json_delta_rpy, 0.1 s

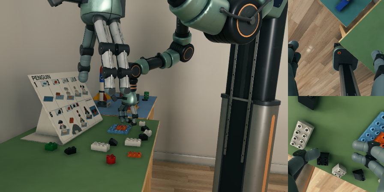R 240 -334 67, 0 0 -100, -4 -100 0, 53, tips 0 -35 133, 12 35 134, -12 34 134. L 593 189 315, 0 0 -100, 0 -100 0, 126, tips 0 75 145, 12 -74 147, -12 -74 147. Base. Camera 739 558 349, -53 -83 -15, -84 53 6

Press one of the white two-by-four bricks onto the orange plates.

{"right": {"position": {"x": 4.0, "y": 16.4, "z": -0.5}, "rotation": {"roll": 0.0, "pitch": -0.1, "yaw": -7.6}, "grip": 0.41}}
